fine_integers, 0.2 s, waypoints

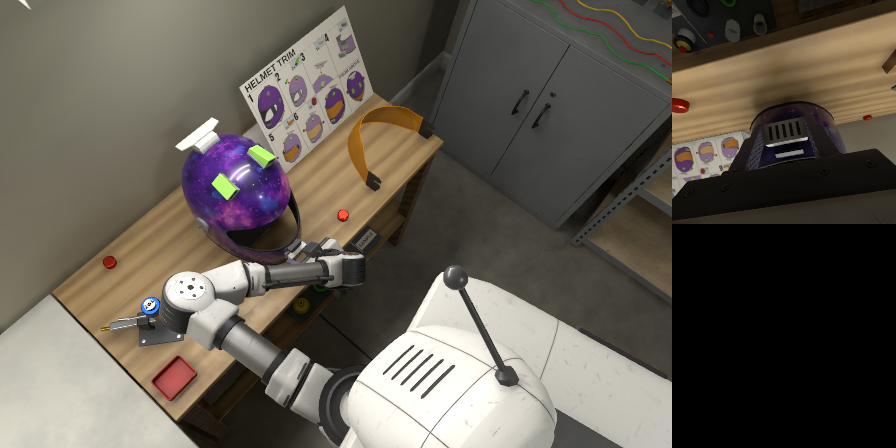R 548 -301 854, 67 -13 -73, 18 98 0, 55. Base. Camera 260 133 2083, 19 -41 -89, -86 -51 5
54772,-30138,85400,2159,23817,-897,5495,0,0,0

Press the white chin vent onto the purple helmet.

55569,-30207,85393,2084,23751,-991,4551,5,-1,2
